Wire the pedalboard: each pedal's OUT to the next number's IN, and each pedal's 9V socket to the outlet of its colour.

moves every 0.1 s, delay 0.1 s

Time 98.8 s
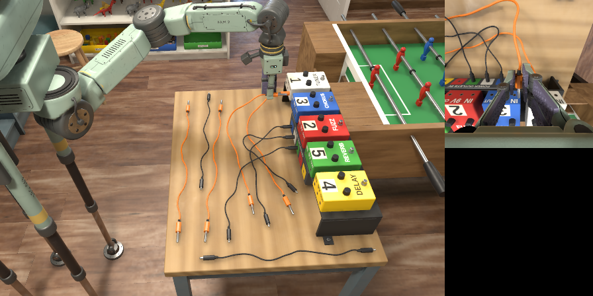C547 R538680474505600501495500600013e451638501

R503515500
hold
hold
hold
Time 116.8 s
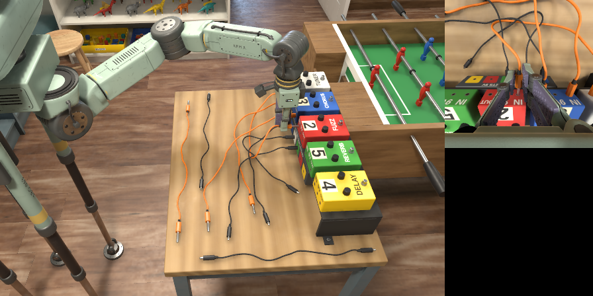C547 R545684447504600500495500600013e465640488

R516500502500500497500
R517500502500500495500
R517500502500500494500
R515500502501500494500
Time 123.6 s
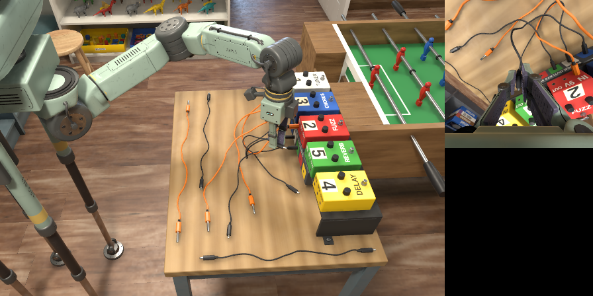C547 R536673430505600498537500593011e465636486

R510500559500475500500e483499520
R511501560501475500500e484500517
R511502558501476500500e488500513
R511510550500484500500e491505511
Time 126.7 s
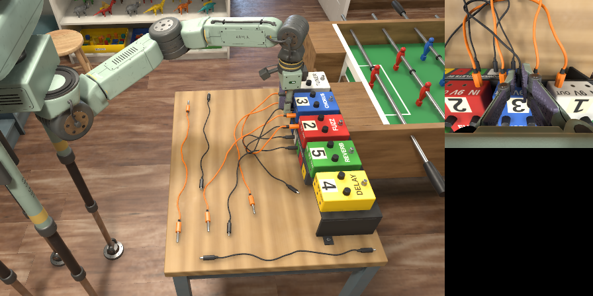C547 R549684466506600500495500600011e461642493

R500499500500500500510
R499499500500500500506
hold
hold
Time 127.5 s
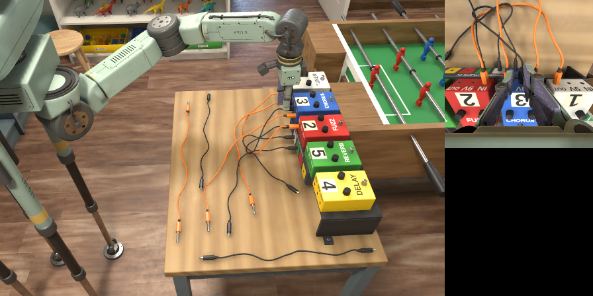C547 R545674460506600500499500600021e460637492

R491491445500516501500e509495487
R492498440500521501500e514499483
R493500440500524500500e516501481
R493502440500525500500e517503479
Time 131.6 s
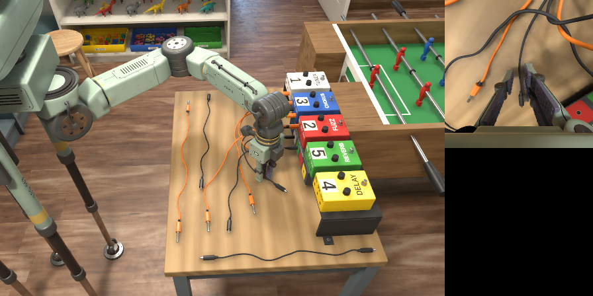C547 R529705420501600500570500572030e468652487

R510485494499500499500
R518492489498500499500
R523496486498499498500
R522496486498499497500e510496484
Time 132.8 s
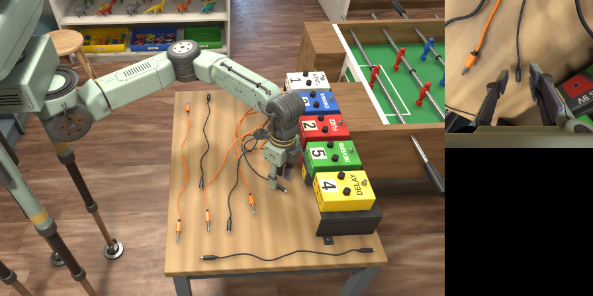C547 R539705412504600496565500576030e474652479

R500511500
R500509500
hold
hold
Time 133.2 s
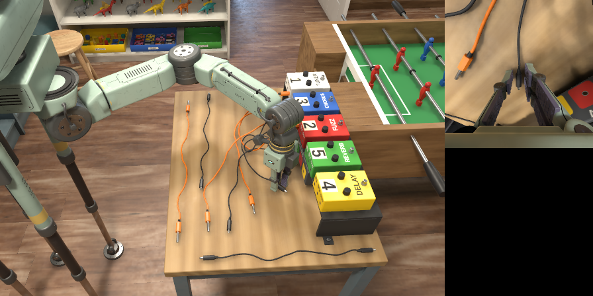C547 R539708412504600496565500576021e474655479

R500500500500500500479
hold
hold
hold
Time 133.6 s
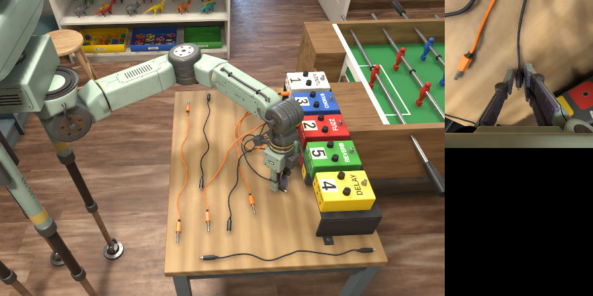C547 R539708412504600496565500576012e474655479

hold
hold
hold
hold
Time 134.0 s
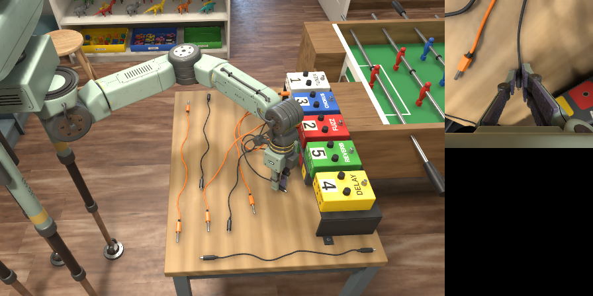C547 R539708412504600496565500576011e474655479

hold
hold
R500481500500499500500
R500461500500497500500e499477497
R500447500500492500500e499471495
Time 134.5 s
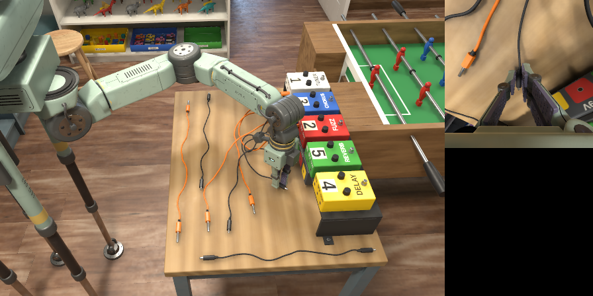C547 R539701412504600496564500577011e474650478

R500442502500488500500e498470494
R500445511500487500500e495470497
R500451524500487500500e491474504
R501467541500486501500e486485515
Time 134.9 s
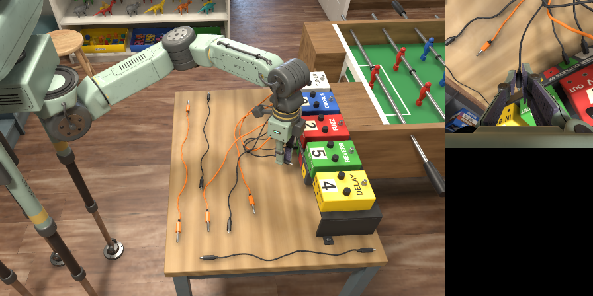C547 R539677417505600497548500587011e471638478

R502485554500486501500e481493524
R503497561500486500500e479499528
R502500562500486500500e480500526
R502500562501486500500e479501524
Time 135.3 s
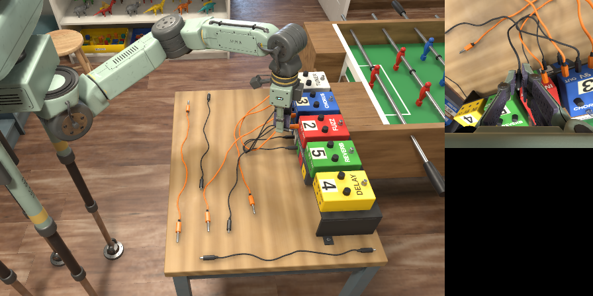C547 R540673442505600498529501596011e463636489

R502501560501486500500e482501520
R502501560500486500500e483502518
R502500561500486500500e485501515
R502500561501486500500e487500512
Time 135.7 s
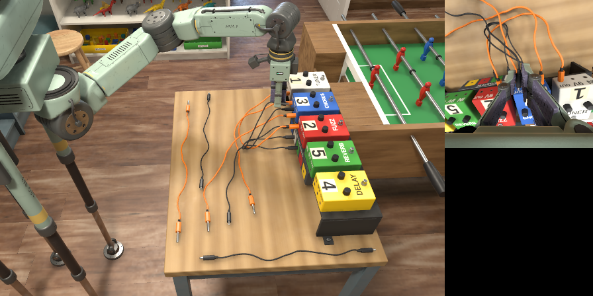C547 R541673468505600499508501600011e455637497

R502502558501487500500e490501509
R503511552501492500500e493505508
R505519543501497500500e496510506
R506523525e499512504
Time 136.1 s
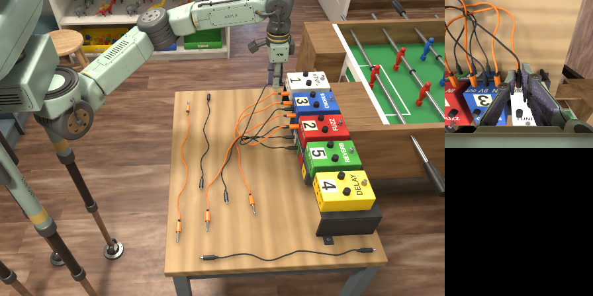C547 R542679492505600500495501600011e452639500

R505522508e502511502
R503514500e500506501
hold
hold
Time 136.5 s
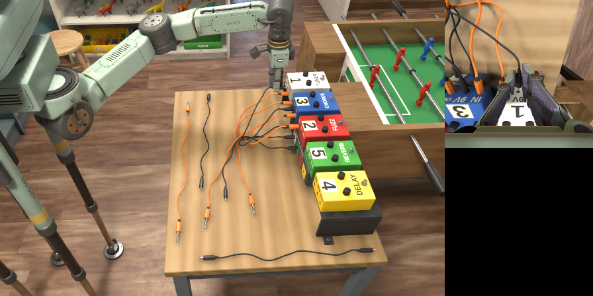C547 R543684493505600501495500600011e452642501

hold
R503500500
R505500499
R506500499
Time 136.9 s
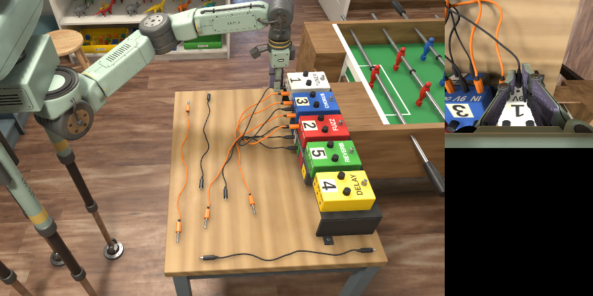C547 R544684493505600500495500600011e453642500

R507500500
R508500500500499499500
R510500500500499498500
R512500501500500496500
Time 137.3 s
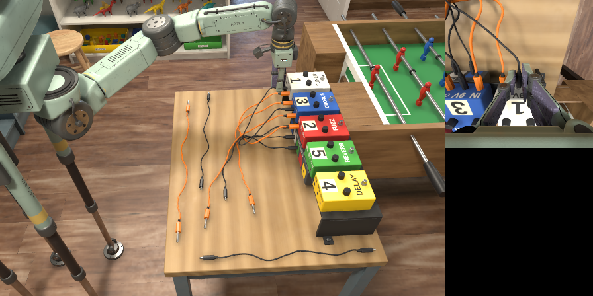C547 R546684493505600500495500600011e456643498

R513500501500500495500
R511500501
R510500500501500496500
hold
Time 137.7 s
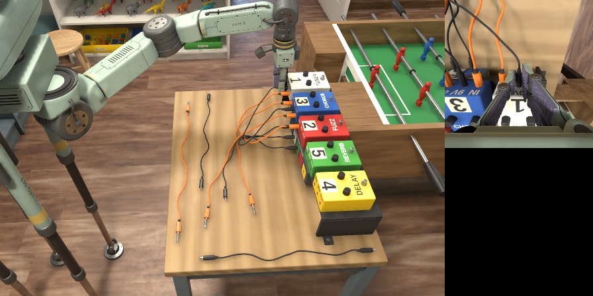C547 R547684493506600500495500600011e456643498

hold
R504500501500500498500
R500500501500500500500
R499500500
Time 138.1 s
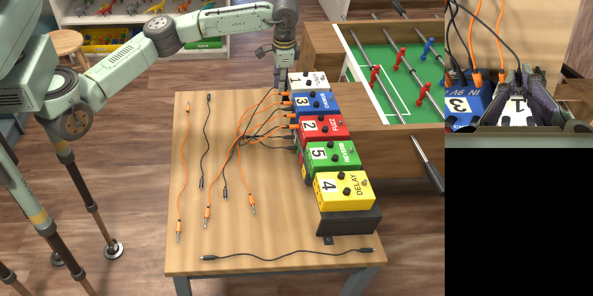C547 R547684493506600500495500600011e456643498

hold
hold
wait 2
R499500500500500501510
R499500500500500501506
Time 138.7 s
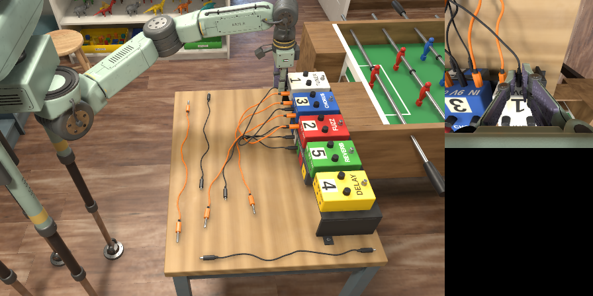C547 R547684493505600500495500600013e456643498

R500500500500500500500
hold
R496491501
R487476501
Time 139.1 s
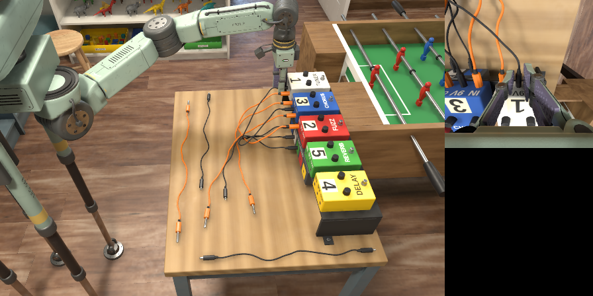C547 R547683493505600500495500600017e455642498

R474471505500496500519e479483513
R461479510500488500500e465486523
R454490513500480500500e457493527
R451497515499473501500e455497526
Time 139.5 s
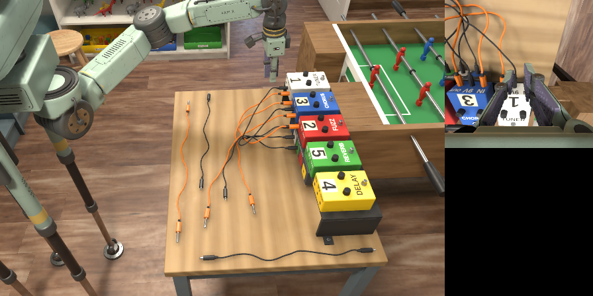C547 R534674496506600501483500599024e442637507

R451500515499470501500e455497522
R451500514499469501500e455497519
R452500514499469501500e456497515
R452500514499468501500e455496512
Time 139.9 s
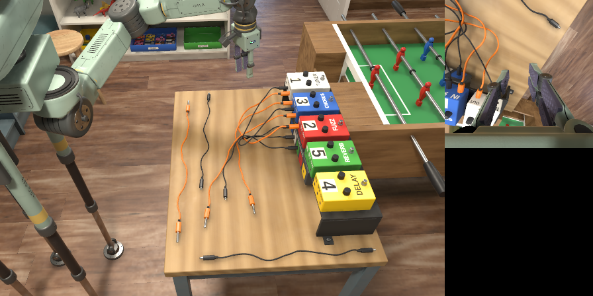C547 R514673502505600503443500582036e422636515

R453503514500469501500e454498510
R454508514500469501500e455500508
R461519512499469501500e461504506
R473533508499470501500e472510505
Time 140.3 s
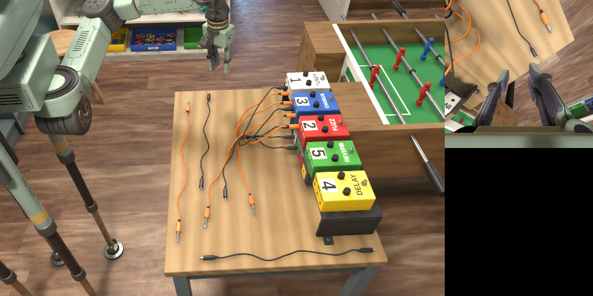C547 R493676508503600505412500548036e403636519

R485543504499470501500e484512504
R494546502500472501500
R499541500500480500500
R500533500500490500500
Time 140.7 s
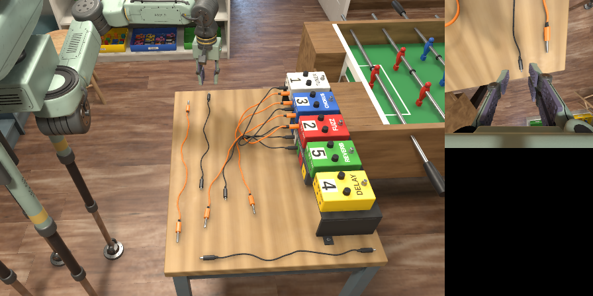C547 R488694509500600505400500508036e399642521

R500520500
R500509500
R500501500
hold
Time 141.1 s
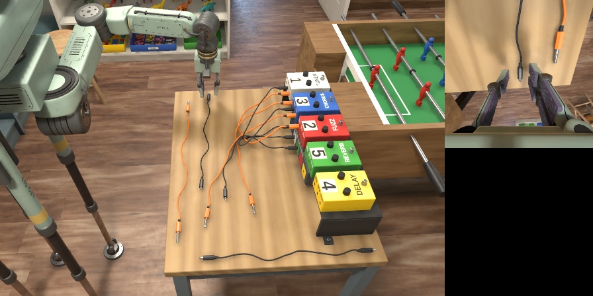C547 R488701509500600505400500503036e399645521

hold
R499511499500499500485
R497521499500498500500e498506501
R498519500
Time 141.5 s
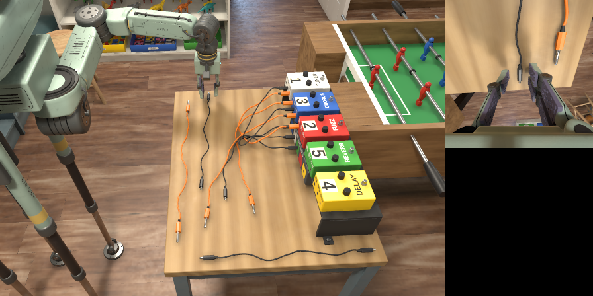C547 R487706509500600505400500502033e398647521

R499511500
R500505499
hold
hold
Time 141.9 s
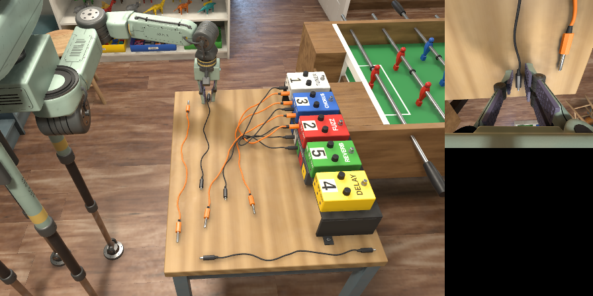C547 R487708509500600505400500501021e398648522

R500500500500500500479
hold
hold
hold
hold
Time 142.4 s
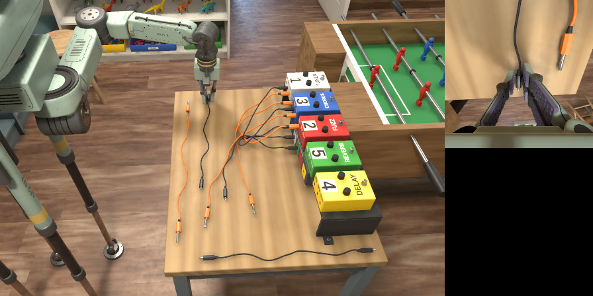C547 R487708509500600505400500501011e398648522

hold
hold
hold
hold
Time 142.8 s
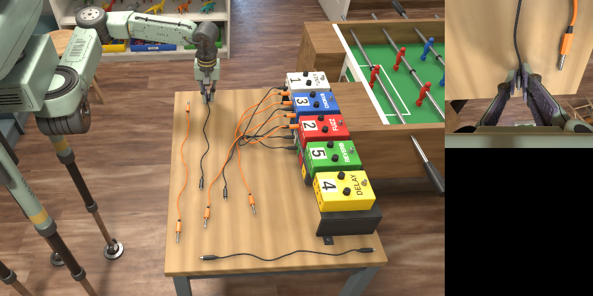C547 R487708509500600505400500501011e398648522

hold
R500482500500502500500
R501462500500505500500
R501449498500512500500e502479496
R505445493500520500500e505477495
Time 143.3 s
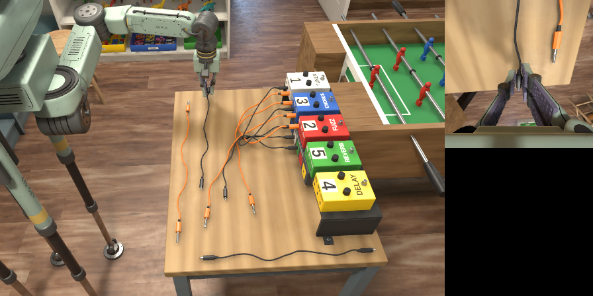C547 R488692508501600505401500515011e398642521

R515455479500524500500e518479494
R525468465500525501500e532486494
R531482457500525501500e540492493
R534491453499525500500e544495491
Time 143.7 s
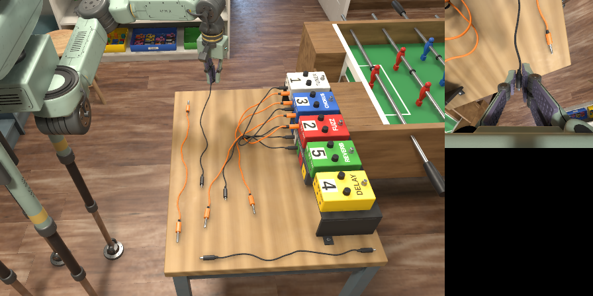C547 R497680495502600505411499546011e411635518

R534496452499524500500e544498489
R535496450500525499500e546499486
R535496450500525499500e546499483
R535495450500525499500e547500480
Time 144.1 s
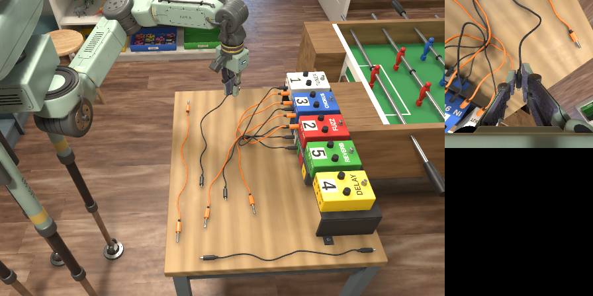C547 R514677472503600503437500578011e430634512

R535496451500525499500e545500477
R535496451499525499500e545500473
R534495452499524499500e543501470
R534495451500524499500e542500466
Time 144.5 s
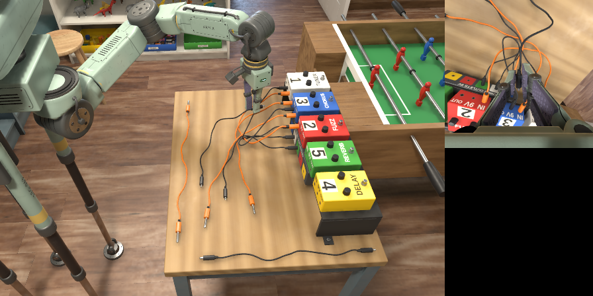C547 R529675450504600501470500595011e450634500

R535496451500524499500e540501463
R534500453500521499500e537502462
R530515460500512499500e530509468
R525532469500504499500e524514475
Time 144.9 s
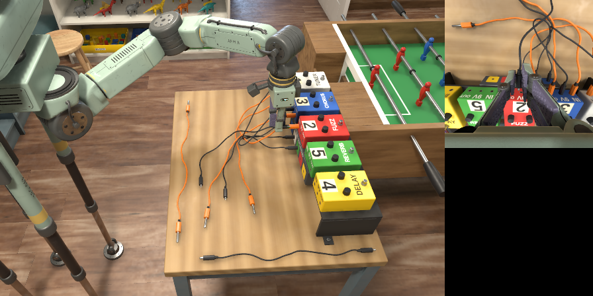C547 R543679431505600500495500600011e467636484

R517544483
R509547495
R503540501
R502529501
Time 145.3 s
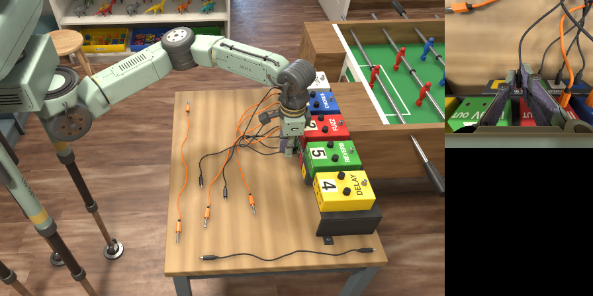C547 R546695428505600500495500600011e471645481

R501515501
hold
hold
hold
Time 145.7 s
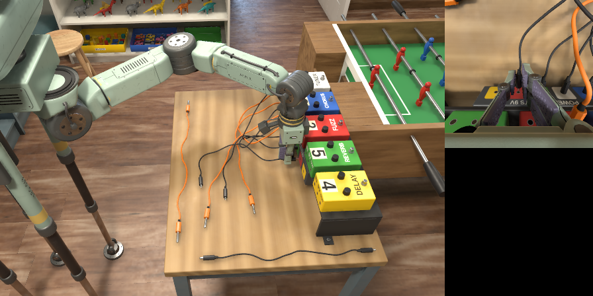C547 R546699429505600500495500600011e471648482

hold
hold
R502500499
R504500499
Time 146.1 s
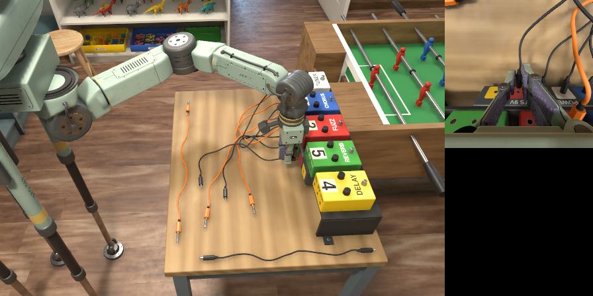C547 R547699428505600500495500600011e471648482

R506501500e503497495
R507501501
R507500500500500499500
R509500500500500498500
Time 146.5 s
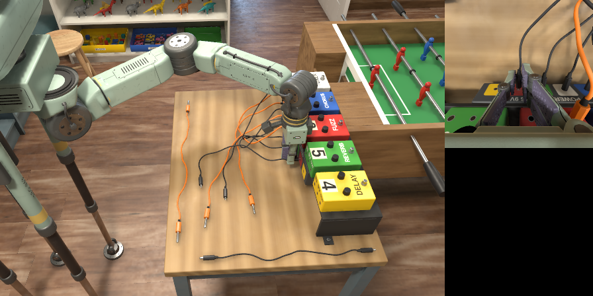C547 R549699428505600500495500600011e472647480

R511500500500500497500
R511500500500500496500
R510500500
hold
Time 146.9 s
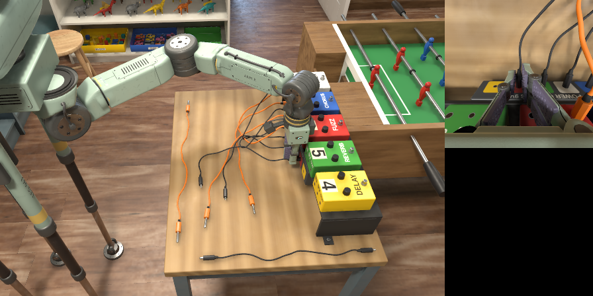C547 R551699428506600501494500600011e473647479

hold
hold
R503499500500500499500
R500499500500500500500
R499499500
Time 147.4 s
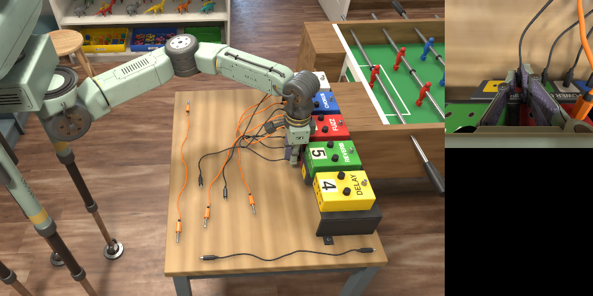C547 R551699428505600501494500600011e473647479

R499499500499501500500
hold
R499499500500500500500
hold
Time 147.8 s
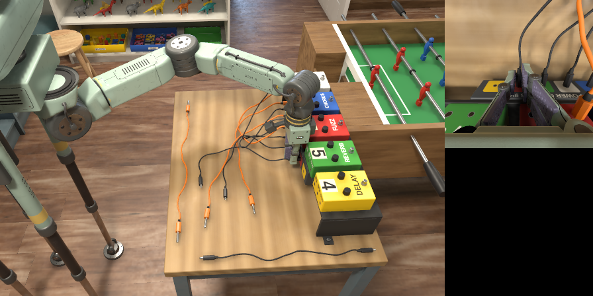C547 R551699429505600500495500600011e473647479

hold
R499499500500500500510
R499499500500500500506
hold
